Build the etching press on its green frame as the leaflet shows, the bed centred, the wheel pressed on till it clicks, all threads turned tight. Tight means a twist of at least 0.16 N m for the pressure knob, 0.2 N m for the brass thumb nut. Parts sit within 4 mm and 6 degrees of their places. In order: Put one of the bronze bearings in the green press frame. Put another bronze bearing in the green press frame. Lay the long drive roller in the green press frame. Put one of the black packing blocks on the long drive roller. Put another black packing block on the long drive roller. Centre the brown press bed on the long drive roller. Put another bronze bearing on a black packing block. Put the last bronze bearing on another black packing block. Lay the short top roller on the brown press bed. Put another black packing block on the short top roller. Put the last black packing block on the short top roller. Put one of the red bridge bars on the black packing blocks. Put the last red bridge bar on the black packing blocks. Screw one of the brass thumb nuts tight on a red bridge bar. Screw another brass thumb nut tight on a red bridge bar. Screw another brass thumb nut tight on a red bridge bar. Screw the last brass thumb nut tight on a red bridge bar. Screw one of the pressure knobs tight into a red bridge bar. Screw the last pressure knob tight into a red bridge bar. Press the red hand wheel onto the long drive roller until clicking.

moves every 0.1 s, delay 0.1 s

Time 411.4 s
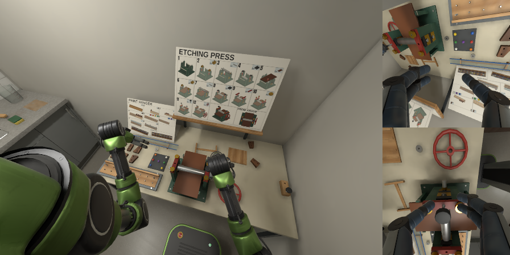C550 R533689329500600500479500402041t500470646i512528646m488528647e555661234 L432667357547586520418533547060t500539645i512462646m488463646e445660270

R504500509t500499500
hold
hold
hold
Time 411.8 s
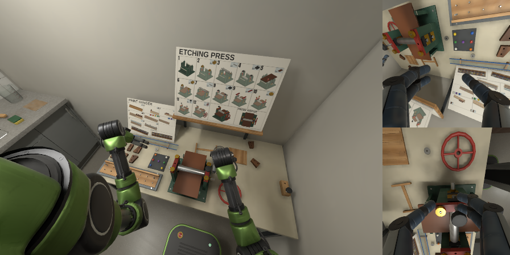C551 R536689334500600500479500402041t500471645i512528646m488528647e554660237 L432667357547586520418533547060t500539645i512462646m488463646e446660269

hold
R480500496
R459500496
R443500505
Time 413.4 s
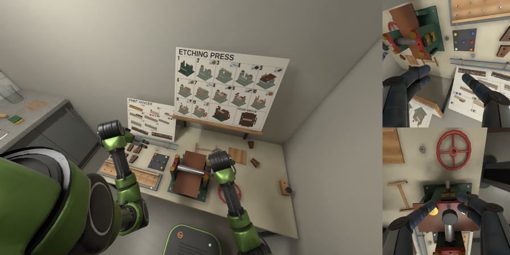C550 R533689332500600500479500402040t500471645i512528646m488529647e554660237 L432667357547586520418533547060t500539645i512462646m488463646e445660270

R444499515
R459499494m500493499
R478499471m500497500
R508500467m500499500
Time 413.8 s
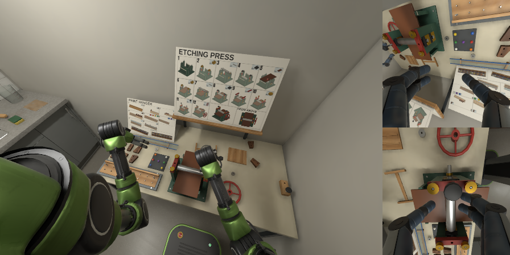C550 R518689336501600500479500402043t500470645i512532647m488529646e549659244 L432667357547586520418533547060t500539645i512462646m488463646e445660270

R530499478
R542499484
R544500485
R543501502
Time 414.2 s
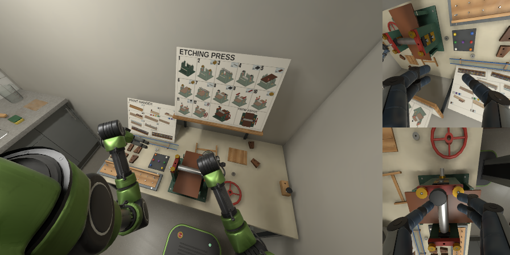C550 R523688328500600501480501402046t500465646i512528646m488528647e554661235 L433667357547586520418533547060t500539645i512462646m488463646e446660269

R533500524t500509499
R503499528t500504500
R471500519t500501500
R449500515t500499500
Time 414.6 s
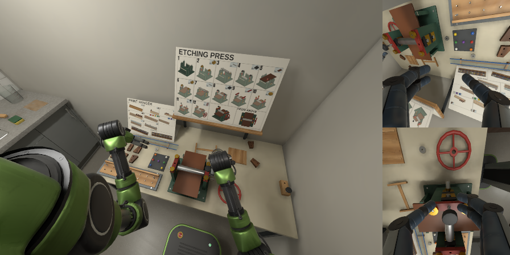C550 R533689332500600500479500402040t500471645i512528646m488528647e554660237 L432667357547586520418533547060t500539645i512462646m488463646e445660270

R444499515
R459498495m500494499
R479498471
R508500466m500499500
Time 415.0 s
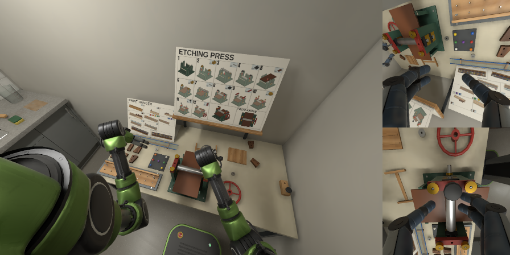C550 R518689336501600500479500402043t500471645i512532647m488529647e549659244 L432667357547586520418533547060t500539645i512462646m488463646e445660270

R531499478
R542499484
R544500485
R543502502
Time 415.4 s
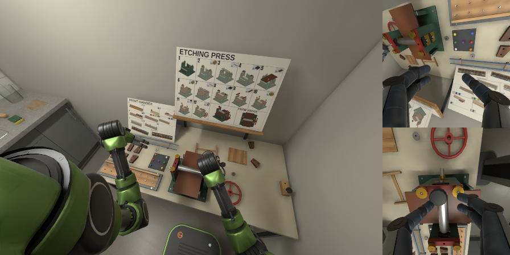C550 R523688328500600501480501402046t500465646i512528646m488528646e554661235 L433667357547586520418533547060t500539645i512462646m488463646e446660269

R533501524t500509499
R503499529t500503500
R471499519
R449499515t500499500
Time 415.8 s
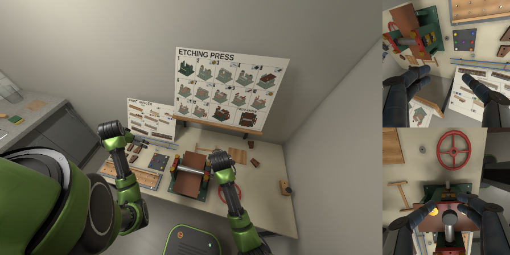C550 R533689332500600500479500402040t500471645i512528646m488528646e554660237 L432667357547586520418533547060t500539645i512462646m488463646e445660270

R444499515
R458498495m500494499
R479499471
R508500466m500499500
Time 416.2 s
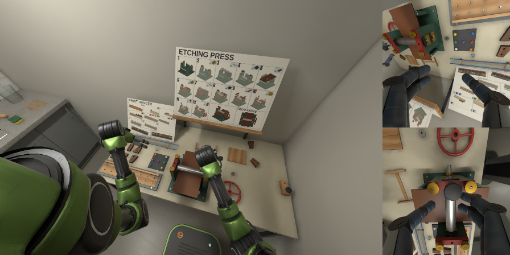C550 R518689336501600500479500402043t500470645i512532647m488529647e549659244 L432667357547586520418533547060t500539645i512462646m488463646e445660270

R531499478
R543499484
R544500485
R543502502t500506499
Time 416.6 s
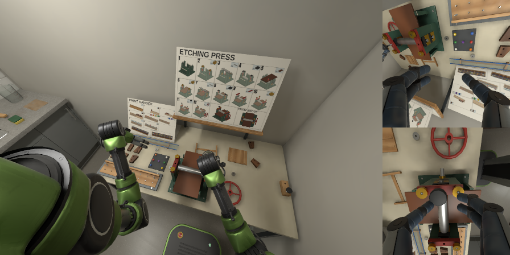C550 R523688328500600501480501402046t500465646i512528646m488528647e554661235 L433667357547586520418533547060t500539645i512462646m488463646e446660269

R532500524t500508499
R503499529t500503500
R471499519
R449500515t500499500
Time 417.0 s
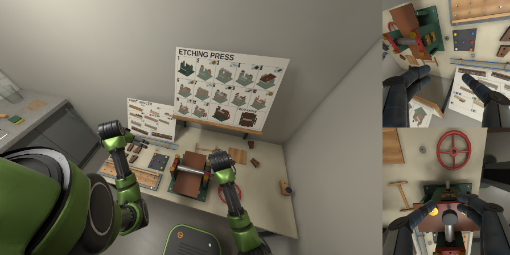C550 R533689332500600500479500402040t500471645i512528646m488528647e554660237 L432667357547586520418533547060t500539645i512462646m488463646e445660270

R443499515m500498500
R458498495m500494499
R479498471
R508500466m500499500
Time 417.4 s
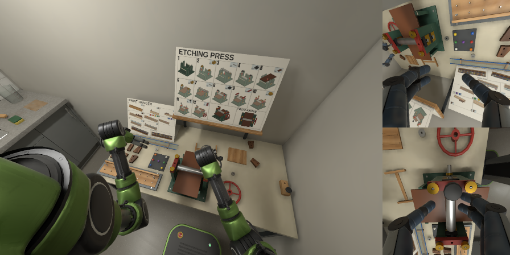C550 R518689336501600500479500402043t500470645i512532647m488529647e549659244 L432667357547586520418533547060t500539645i512462646m488463646e445660270

R531499478
R542499484
R544500485
R543502502t500506500
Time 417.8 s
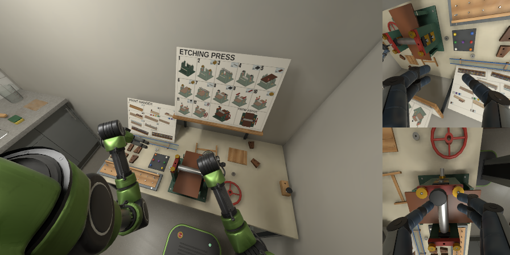C550 R523688328500600501480501402046t500465646i512528646m488528647e554661235 L433667357547586520418533547060t500539645i512462646m488463646e446660269

R533501524t500509499
R503499529t500503500
R474499517
R466499500t500499500
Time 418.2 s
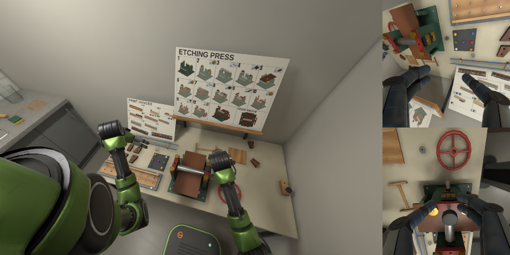C550 R533689332500600500479500402040t500471645i512528646m488528647e554660237 L432667357547586520418533547060t500539645i512462646m488463646e445660270

R475499492
R489499492501495500500m500495499
R497499494500489501500m500498499
R500501497500481501500
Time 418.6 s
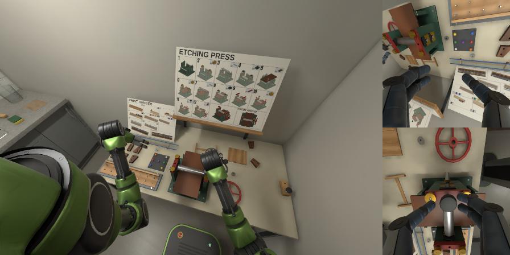C550 R526689331501600500480500402041t500470645i512528646m488529647e553660238 L432667357547586520418533547060t500539645i512462646m488463646e446660269

R501502498500478500500
R501502499500482500500m500501500
hold
hold
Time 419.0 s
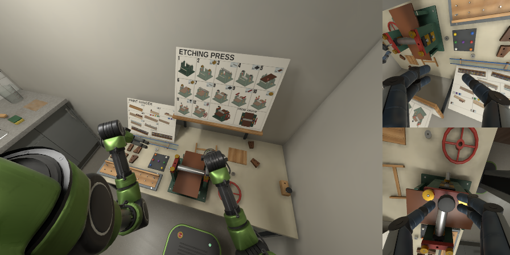C550 R525689331500600500501500400041t500470645i512528646m488528646e553660236 L432667357547586520418533547060t500539645i512462646m488463646e445660270

hold
hold
hold
Rt500508500i500492500m500492500
R501499499500501500500t500512500i500488500m500489500
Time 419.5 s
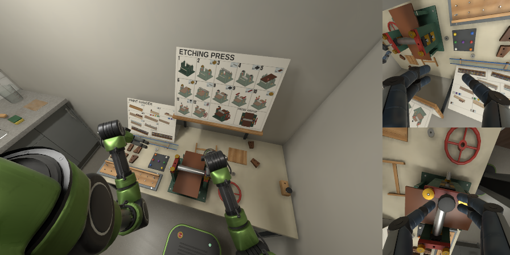C550 R525689331500600500505500400041t500470645i512528646m488528646e554660236 L432667357547586520418533547060t500539645i512462646m488463646e446660269

R501499499500502500500t500512500i500488500m500489500
Rt500502499i500499500m500499500
R501500498500502500500t500514494i500490496m500491497
R501500498500503500500t500526486i500481491m500481492
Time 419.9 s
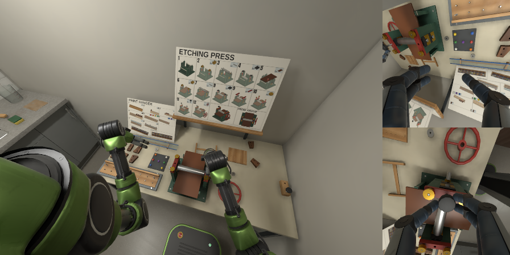C550 R525689331500600500503500400027t500477646i512521647m488521647e554660236 L432667357547586520418533547060t500539645i512462646m488463646e446660269

R501500498501507500500t500532483i500476489m500476490
R501499498501512500500t500530484m500477490
R501499498501518500500t500531483i500474489m500475489
R501499498500521500500
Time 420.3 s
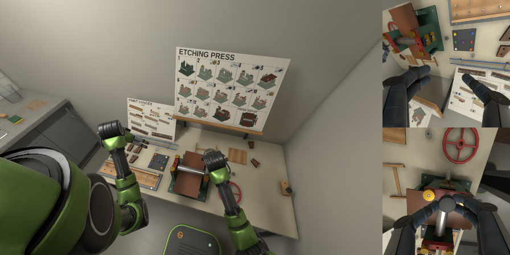C551 R525690331500600500497500400023t500480644i512520646m488520646e554660236 L432667357547586520418533547060t500539645i512462646m488463646e446660269

R501498498500517500500t500531484
hold
hold
hold
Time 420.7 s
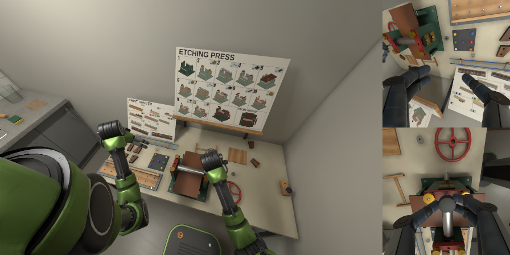C550 R525690331500600500479500402023t500480644i512520646m488520646e553660237 L432667357547586520418533547060t500539645i512462646m488463646e446660269

hold
R500499498501506500500
R500499498501511500500
R501499498500518500500
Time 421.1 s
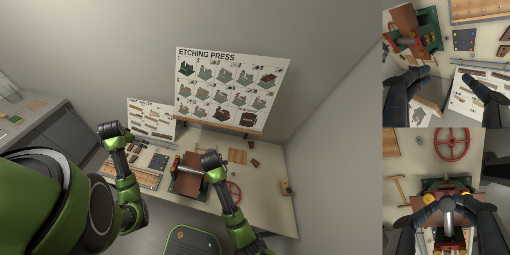C550 R525690331500600500476500403023t500480644i512519646m488520646e553660238 L432667357547586520418533547060t500539645i512462646m488463646e445660269

R501499498500523500500
R501498498500525500500
R501498498501524500500
R500498498501518500500
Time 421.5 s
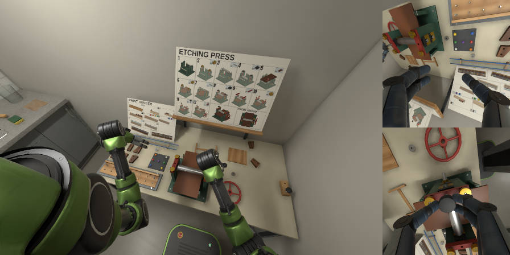C550 R525690331500600500455500411022t500480644i512519646m488520646e551660240 L432667357547586520418533547060t500539645i512462646m488463646e446660269

R500499498i500477490m500474489
hold
hold
hold
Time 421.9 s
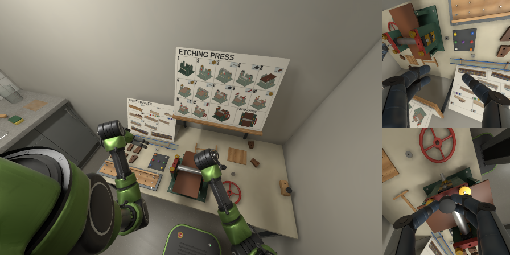C550 R525690331500600500445500416022t500480644i512517646m488521646e550660241 L432667357547586520418533547060t500539645i512462646m488463646e445660269

R499499499500502500500t500524489i500484493m500479492
R499497499t500509497i500494498m500493498
R499488499t500499500i500501500m500501500
R499479499t500498500i500502500m500502500
R504473499500503500500t500498500i500503500m500503500
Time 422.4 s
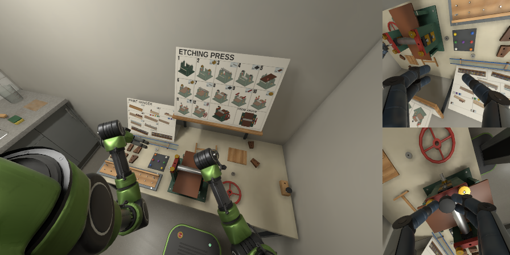C550 R525688331500600500444500417026t500478645i512519646m488522646e550660241 L432667357547586520418533547060t500539645i512462646m488463646e445660269

R512476497500507500500t500496500i500504500m500504500
R528487495500514500500t500491500i500511500m500508500
R544497493500522500500t500492500i500510500
R560507490500530500500t500494501i500508501
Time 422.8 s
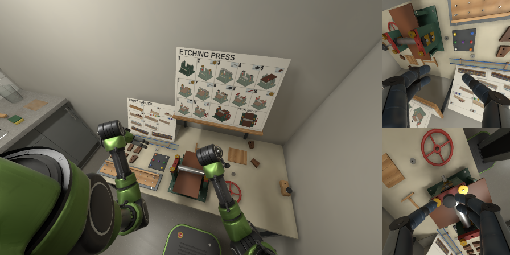C550 R530681330500600500437500423038t500472645i512526646m488528646e550659243 L432667357547586520418534547060t500539645i512462646m488463646e446660269

R571513488500535500500
R576518487500538500500m500501500
R578520487500540500500t500499500i500501500
R579522487500540499500
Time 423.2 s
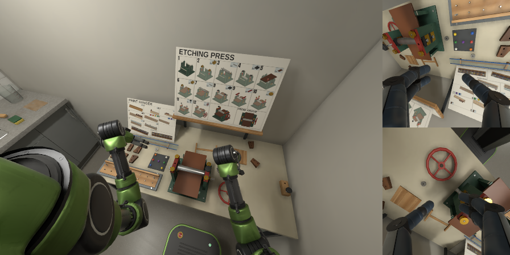C550 R552686327499600500412499452047t500467646i512531647m488531646e554660240 L432667357547586520418533547060t500539645i512462646m488463646e445660269

R579523488500540499500
R579524488500540499500
R578524488500540499500
R578524487500540499500
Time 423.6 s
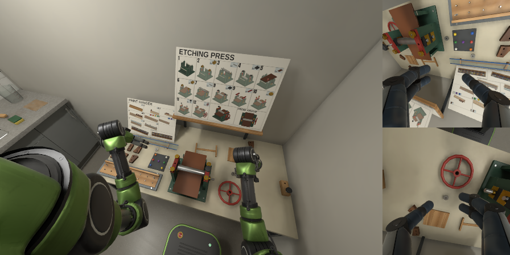C550 R578693323499600500400499496048t500467645i512532647m488531646e558660239 L432667357547586520418533547060t500539645i512462646m488463646e445660269

R578524487500540499500
R579524488500540499500
R578524488500540499500
R578524488500540499500
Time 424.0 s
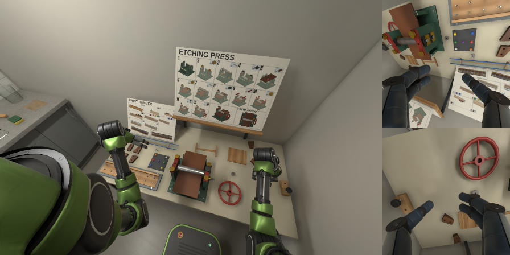C550 R603701320499600501408499540048t500467645i512532647m488531646e562659243 L432667357547586520418533547060t500539645i512462646m488463646e445660269

R578524488500540499500
R578525488500540499500
R577525488500540499500
R573524488500539500500
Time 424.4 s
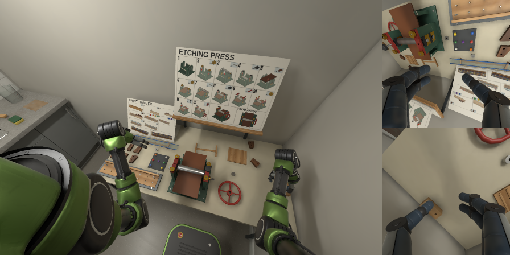C550 R628710316500600501435499576048t500467645i512532647m488531646e572656253 L432667357547586520418533547060t500539645i512462646m488463646e445660269

R567523488500536500500
R551520491500528500500
R534517493500519499500
R517511496
